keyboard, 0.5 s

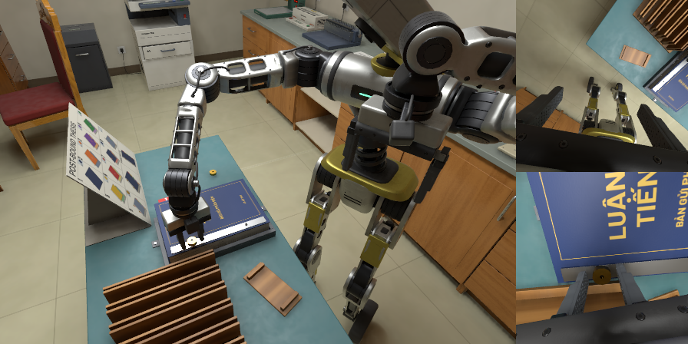R -175 675 522, 0 100 0, 85 0 53, 42. L 203 322 375, 0 100 0, -77 0 63, 110. Base. Camera 755, 0 64 77, 100 -1 0

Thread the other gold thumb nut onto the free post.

R> a4 r37 w60 k1 q22 l2
